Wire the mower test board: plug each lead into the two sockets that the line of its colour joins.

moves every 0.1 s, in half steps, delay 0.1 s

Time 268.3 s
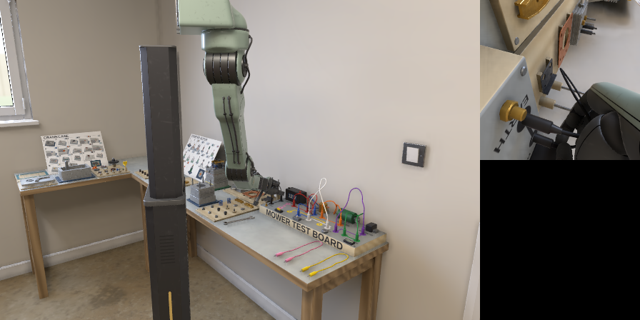C514 R555651686586544526471500596000t517549628i525562631m509554577r486551569e499585567

R500496496i505476482
Rt509525483m500500499
hold
Ri505476481
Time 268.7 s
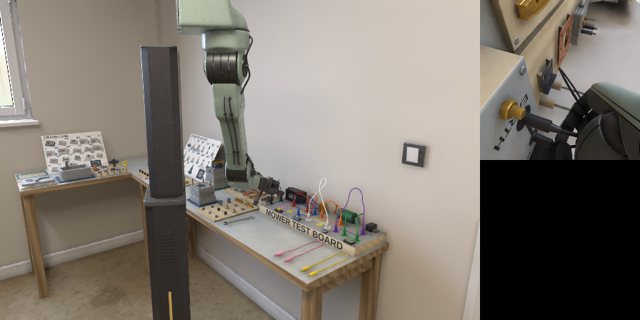C514 R555651685586544526471500596000t518549629i526562631m509554576r486551568e498586566

hold
R499498498t507518488i503484487m500500503r500499502
R496498498t505503496i500499495m500498508r500497507
Rt505492499i499510499m499500510r500499509
R493496497t505490500i498511499m499500507r500500508
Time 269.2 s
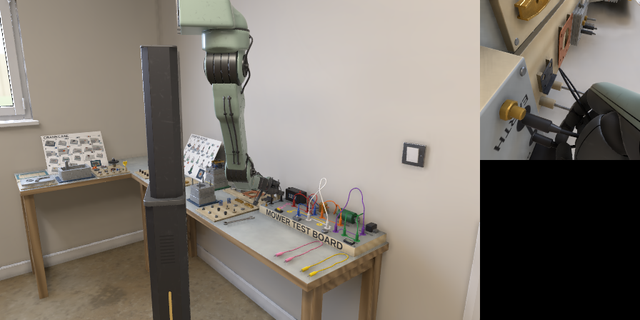C514 R555651685586544526472500596000t518548628i525565630m509552582r486549572e498586566

R480498494t504490501i499510501r500499506
R471494492t501495501i499503501m500500503r500499503
R477478493499500503500t500499501
R487462494498500504500t499501500m500500502
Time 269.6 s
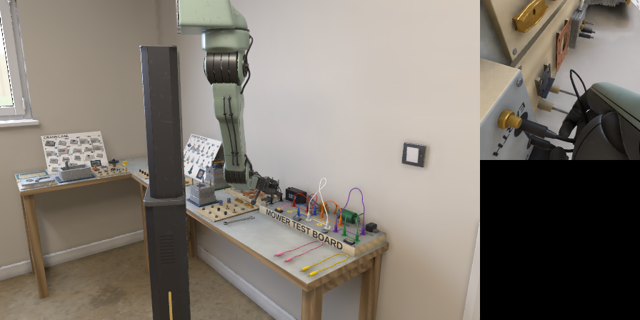C514 R551649684586544525471500596006t523538629i524574630m508553588r486548580e496588562

R491456494498500504500m500500502
R484450489497498507500
R473446483495498508500
R461448475495498508500
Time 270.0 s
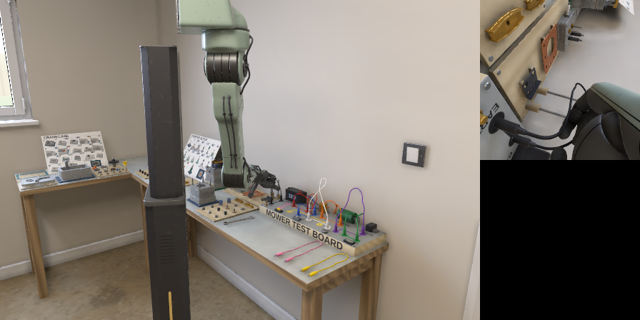C514 R547639682584549525471501596005t522539628i524574631m508552590r486549580e494590555

R446462461496498509500
R433478452496500509500
R430492447495500508500
R435502451496500505500
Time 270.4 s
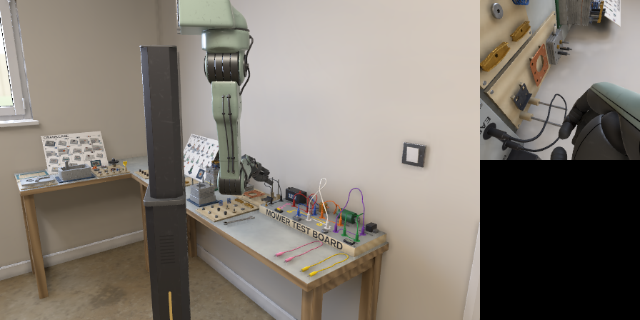C514 R534632673580555525469502595005t522539628i524574631m508552590r486549580e490593544

R447508460498500504500
R464508472
R483504487
hold
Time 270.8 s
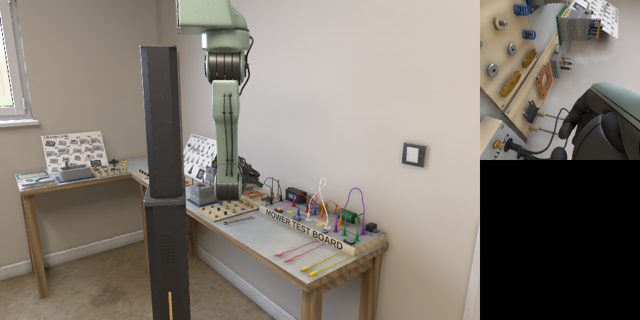C514 R524633665578557524469503595005t522539628i524574631m508552590r486549580e489594537

hold
hold
R500502500
Re501486502
Re501474502
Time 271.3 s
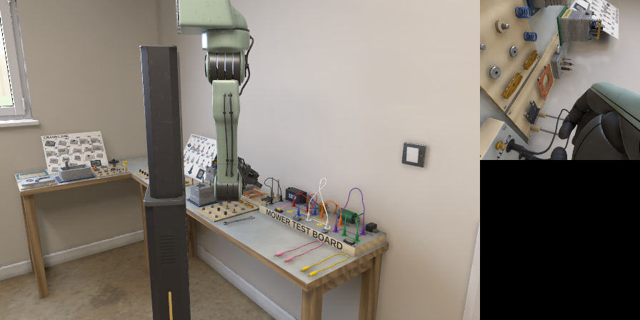C514 R524633665578557524469503595005t522539628i524574631m508552590r486549580e489593537

Re499468503
Re499468503
R500500500e499470503
Re501474502
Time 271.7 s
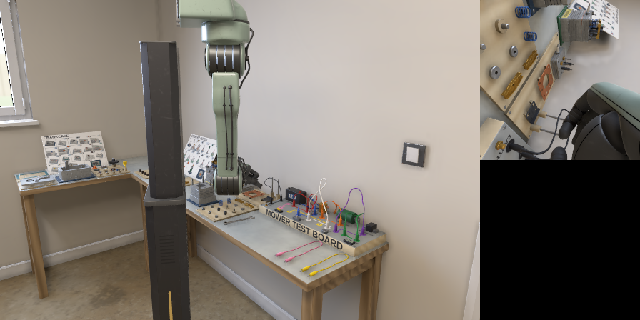C514 R524633665578557524469503595005t522539628i524574631m508552590r486549580e489586538

hold
hold
hold
hold
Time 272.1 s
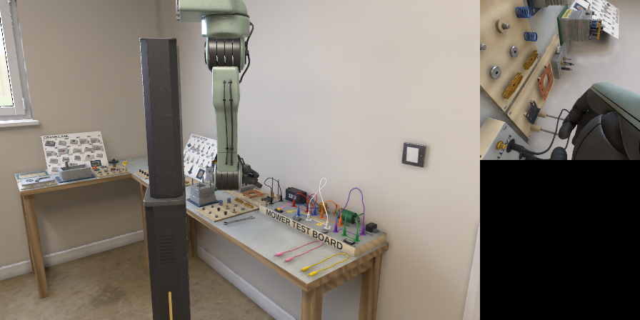C514 R524633665578557524469503595005t522539628i524574631m508552590r486549580e489584538

hold
R507502477495500510500
R515506451490498518500
R519510432488496523500
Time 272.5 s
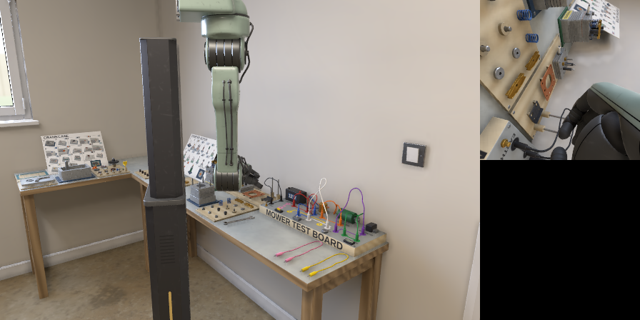C514 R525634660574563522468504595005t522539628i524574631m508552590r486549580e489585534

R521512424488496526500
R525512417486496527500
R526514412483496529500
R528516408483496529500
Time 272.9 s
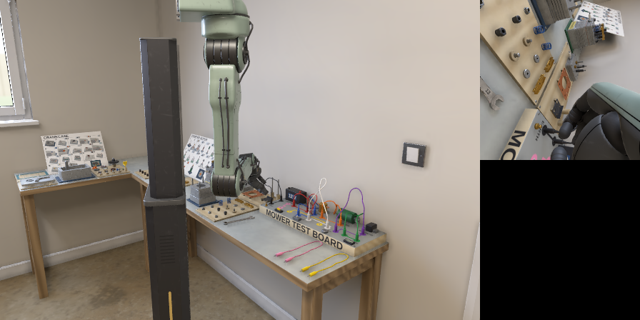C514 R529638641558580517463507593005t522539628i524574631m508552590r486549580e488585522

R527518406484496531500
R529520405484496531500
R529520405483496529500
R528518408483496529500
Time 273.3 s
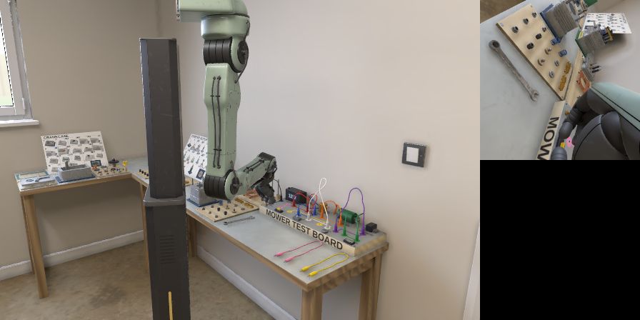C514 R535642620538592510457508590005t522539628i524574631m508552590r486549580e483585517

R527520409483496529500
R527522406482496532500
R529522405482496532500
R530524402481494530500
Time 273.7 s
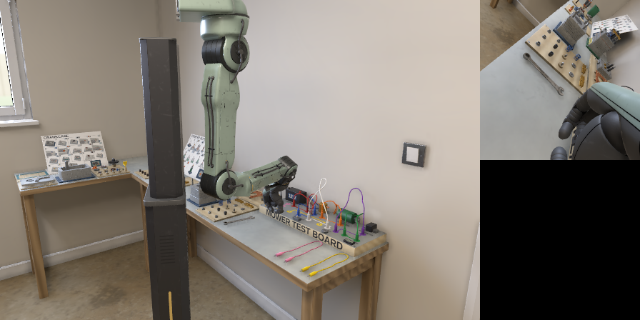C514 R539647599515599501452506587005t522539628i524574631m508552590r486549580e483585521

R531528397480494533500
R532530391478494537500
R534534386476494538500
R533538389478494537500
